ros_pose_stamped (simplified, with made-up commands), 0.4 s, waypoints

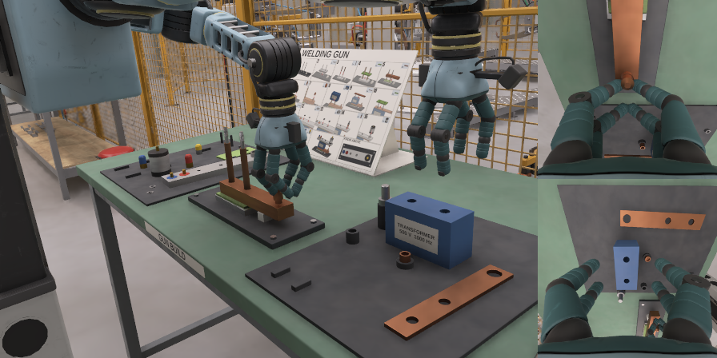R 442 -384 165, 0 0 -100, -100 -1 0, 71, tips 18 -44 131, 19 44 131, -19 44 131, -19 -44 131. L 333 -129 80, 0 0 -100, 100 0 0, 8, tips 19 12 131, 19 -12 131, -19 -5 129, -19 7 129. Base. Camera -129 -778 381, 52 79 -33, 81 -58 -9
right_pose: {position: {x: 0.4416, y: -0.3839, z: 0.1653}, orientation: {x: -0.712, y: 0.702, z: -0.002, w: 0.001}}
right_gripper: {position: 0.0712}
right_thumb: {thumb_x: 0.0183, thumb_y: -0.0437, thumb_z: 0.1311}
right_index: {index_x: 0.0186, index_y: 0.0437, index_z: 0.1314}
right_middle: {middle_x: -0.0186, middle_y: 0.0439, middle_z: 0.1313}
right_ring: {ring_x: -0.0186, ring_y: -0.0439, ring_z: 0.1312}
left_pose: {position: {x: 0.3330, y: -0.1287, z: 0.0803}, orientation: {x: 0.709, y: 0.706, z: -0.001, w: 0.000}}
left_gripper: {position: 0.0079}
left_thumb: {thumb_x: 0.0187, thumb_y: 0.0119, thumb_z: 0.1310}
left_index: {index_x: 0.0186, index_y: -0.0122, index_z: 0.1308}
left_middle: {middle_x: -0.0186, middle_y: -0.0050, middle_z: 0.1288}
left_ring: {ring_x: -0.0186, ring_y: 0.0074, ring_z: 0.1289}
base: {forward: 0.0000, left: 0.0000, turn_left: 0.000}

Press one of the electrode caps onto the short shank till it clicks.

right_pose: {position: {x: 0.4418, y: -0.3839, z: 0.1652}, orientation: {x: -0.712, y: 0.702, z: -0.002, w: 0.001}}
right_gripper: {position: 0.0717}
right_thumb: {thumb_x: 0.0184, thumb_y: -0.0439, thumb_z: 0.1311}
right_index: {index_x: 0.0186, index_y: 0.0440, index_z: 0.1314}
right_middle: {middle_x: -0.0186, middle_y: 0.0445, middle_z: 0.1309}
right_ring: {ring_x: -0.0186, ring_y: -0.0445, ring_z: 0.1311}
left_pose: {position: {x: 0.3330, y: -0.1285, z: 0.0693}, orientation: {x: 0.709, y: 0.706, z: -0.001, w: 0.000}}
left_gripper: {position: 0.0000}
left_thumb: {thumb_x: 0.0187, thumb_y: 0.0019, thumb_z: 0.1275}
left_index: {index_x: 0.0186, index_y: 0.0028, index_z: 0.1247}
left_middle: {middle_x: -0.0186, middle_y: 0.0030, middle_z: 0.1249}
left_ring: {ring_x: -0.0186, ring_y: -0.0006, ring_z: 0.1250}
base: {forward: 0.0001, left: -0.0001, turn_left: 0.000}
